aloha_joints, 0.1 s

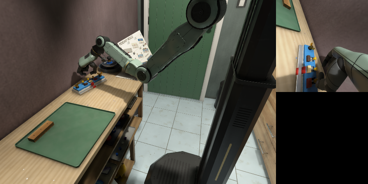R joints 15 33 83 20 -80 -53, 768 -113 81, 18 -22 -96, 81 59 2, 12, tips 22 34 129, 23 77 131, 8 52 89, -13 48 79. Torso joints 612. Base. Camera 65 713 585, 32 -78 -54, -93 -37 -2
[0.263, 0.581, 1.447, 0.348, -1.401, -0.931, 0.10, 0.022, 0.034, 0.129, 0.023, 0.077, 0.131, 0.008, 0.052, 0.089, -0.013, 0.048, 0.079, 0.612, 0.000, 0.000, 0.000]

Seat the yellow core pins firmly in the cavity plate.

[0.241, 0.592, 1.436, 0.324, -1.409, -0.901, 0.09, 0.022, 0.036, 0.129, 0.023, 0.077, 0.131, 0.008, 0.052, 0.090, -0.013, 0.048, 0.080, 0.612, 0.000, 0.000, 0.000]
